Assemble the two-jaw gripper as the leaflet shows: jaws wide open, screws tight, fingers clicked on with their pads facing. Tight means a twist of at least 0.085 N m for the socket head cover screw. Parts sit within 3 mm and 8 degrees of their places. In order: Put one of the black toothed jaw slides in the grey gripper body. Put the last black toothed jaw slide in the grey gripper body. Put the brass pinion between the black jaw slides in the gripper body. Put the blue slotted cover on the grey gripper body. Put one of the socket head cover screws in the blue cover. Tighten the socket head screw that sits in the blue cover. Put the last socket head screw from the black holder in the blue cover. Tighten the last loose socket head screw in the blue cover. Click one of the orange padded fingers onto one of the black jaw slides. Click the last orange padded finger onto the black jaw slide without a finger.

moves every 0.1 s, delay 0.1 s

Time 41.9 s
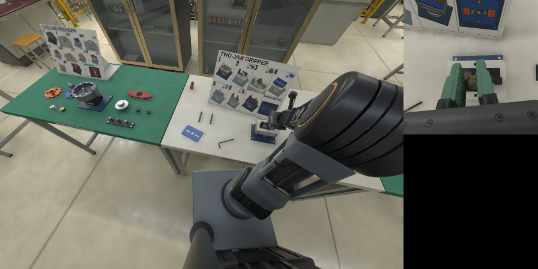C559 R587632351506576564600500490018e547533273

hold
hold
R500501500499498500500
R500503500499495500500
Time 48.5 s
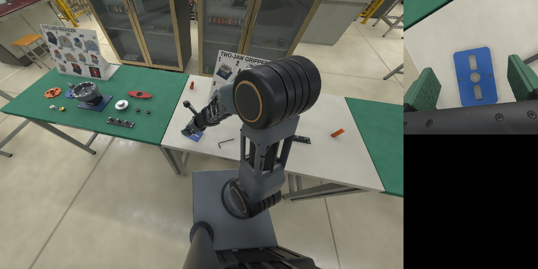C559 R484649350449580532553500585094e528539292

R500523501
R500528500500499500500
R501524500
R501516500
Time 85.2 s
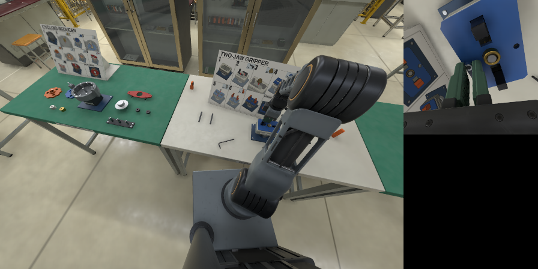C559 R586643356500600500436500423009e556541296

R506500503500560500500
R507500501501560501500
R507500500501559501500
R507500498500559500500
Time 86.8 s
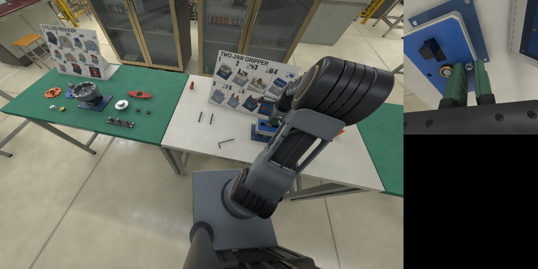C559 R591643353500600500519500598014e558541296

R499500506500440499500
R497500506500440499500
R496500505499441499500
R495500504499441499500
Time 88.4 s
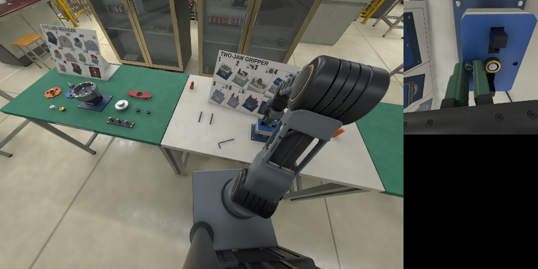C559 R585643354500600501499501400009e555540295

R502500505500547501500
R503500506500558501500
R504500505500560500500
R505500504500560500500
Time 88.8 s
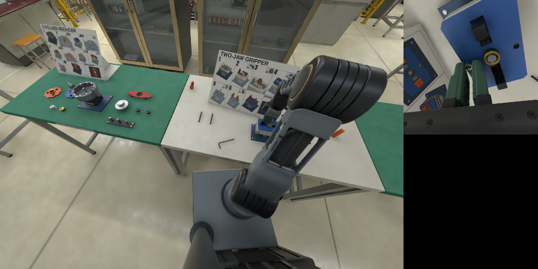C559 R586643356500600500436500423009e556541296

R506500503500559501500
R507500501501559501500
R507500500500560500500
R507500498500560500500
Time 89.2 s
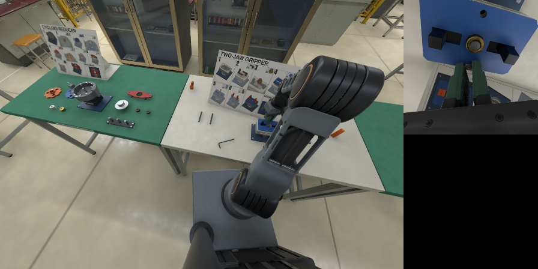C559 R588643357500600500400500502009e558542297

R506500497500559500500
R505500496500559500500
R504500495500560501500
R503500494501560501500
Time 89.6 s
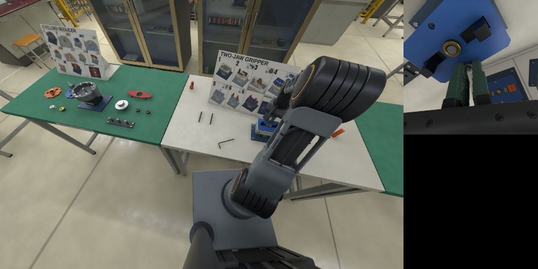C559 R591643356500600500439500579009e558542297

R502500493501559500500
R500500493500559500500
R499500494500556501500
R499500496500535501500
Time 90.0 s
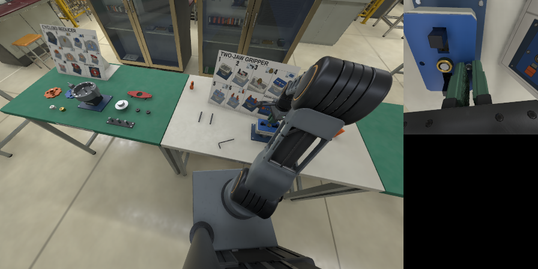C559 R591643353500600500523500597009e558541295

R500500499500512500500
R500500500500502500500
hold
R500500500500500500514
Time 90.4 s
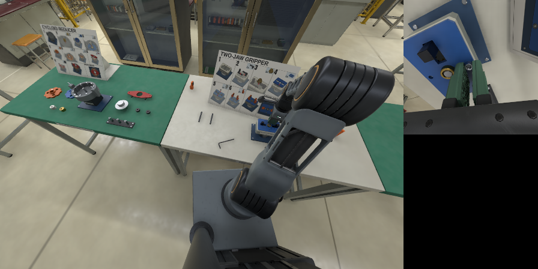C559 R591643352500600500543500590009e558541295

R500500500500500500505
hold
hold
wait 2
R500500501500496500500
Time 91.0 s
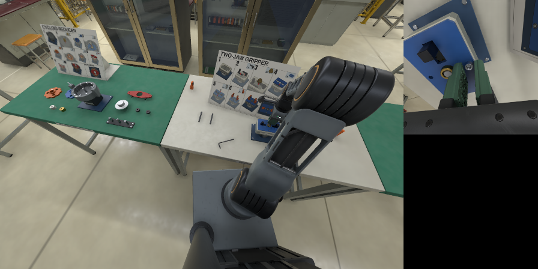C559 R591643352500600500543500590014e558541295

R501500503500475500500
R501500505500453500500
R500500506499442499500
R499499507500440499500
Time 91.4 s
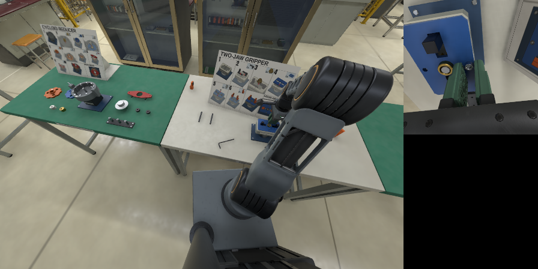C559 R591643354500600500497500600014e558542296

R497499506500440500500
R496500505500441499500
R495500504500441499500
R494500503499440499500
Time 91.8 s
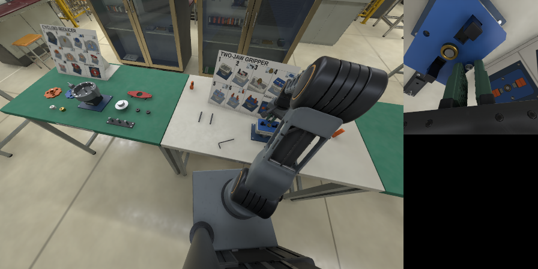C559 R590643356500600501420500560014e558542297

R494500502499440499500
R493500501500441500500
R494500499500441500500
R494500497500440499500
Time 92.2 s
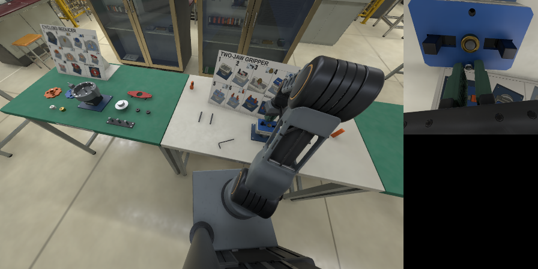C559 R587643357500600500403500475014e557542297

R495500496500440499500
R496500495499441499486
R497500494499441499500
R498500494500444500500
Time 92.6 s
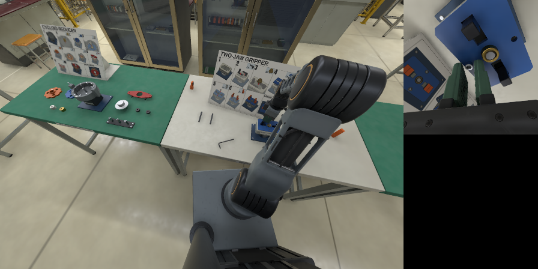C559 R585643355500600500459500409014e556541295

R499500496500465500500
R500500499500492500500
R501500502500523500500
R502500505500547500500
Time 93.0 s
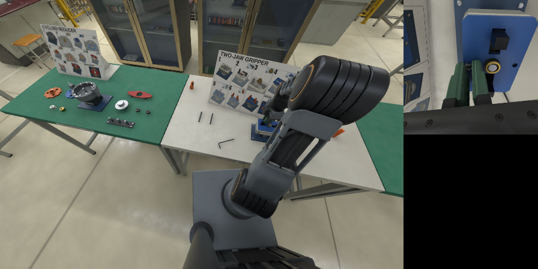C559 R585643354500600501493500400009e556541295

R504500505500558501500
R505500504500560501500
R506500503500559500500
R506500501500559500500
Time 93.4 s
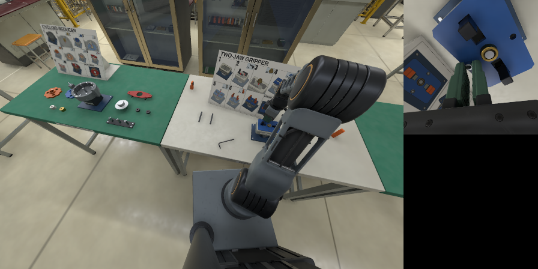C559 R586643356500600500420500440009e557542297

R506500500500560500500
R506500498500560501500
R506500497500560501500
R505500496500560501500
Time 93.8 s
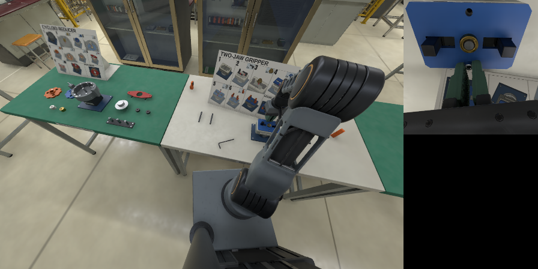C559 R589643357500600501403500524009e558542297

R504500495500559501500
R503500494500559501500
R502500493500560501500
R500500493500560501500
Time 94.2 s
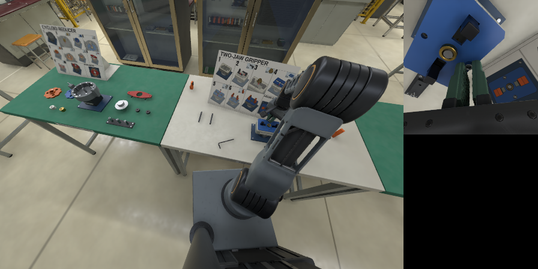C559 R591643355500600501458499591009e558542296

R499500494500560501500
R498500494500555501500
R497500497500534501500
R498500499500512501500
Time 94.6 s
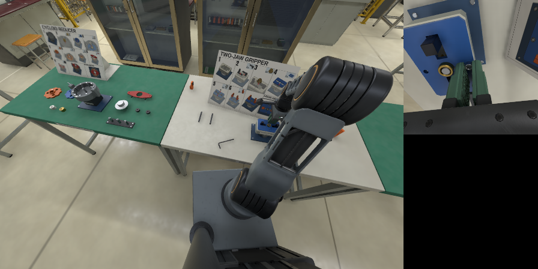C559 R591643353500600500538500593009e558541295

R499500500500502500500
hold
hold
R498500501500500501514
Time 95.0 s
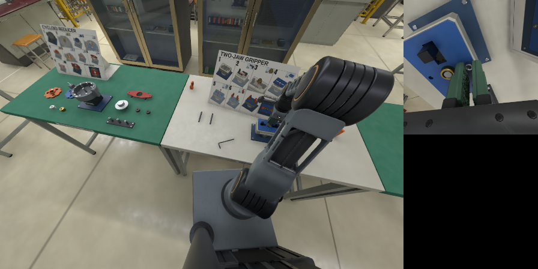C559 R591643353501600500543500590009e558541295

R498500501500500501506
hold
R499500501500499500500
R500500500
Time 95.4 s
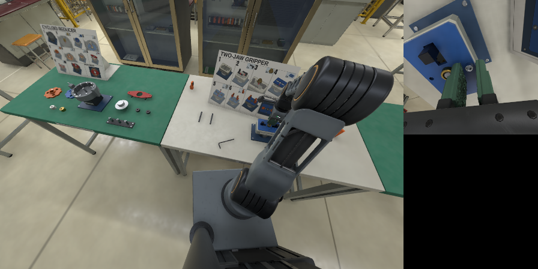C559 R591643353500600500543500590015e558541295

hold
hold
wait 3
R502499502500475500500
R503499505500450500500
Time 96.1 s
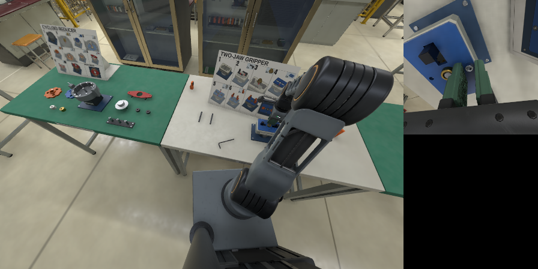C559 R591643353500600500538500592015e558541295

R501500506500441499500
R499500506500441499500
R497500506500441499500
R496500506499440500500
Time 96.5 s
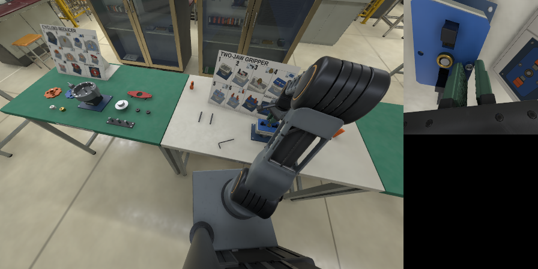C559 R591643355500600500454500589015e558542297

R495500505499440500500
R495500503500440499500
R494500501500441499500
R493499500500441499500
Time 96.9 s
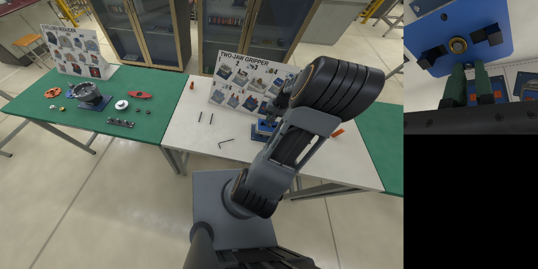C559 R589643357500600500402500519015e557542297

R493500499500440500500
R494500497499440500500
R495500496499441499500
R496500495500441499486
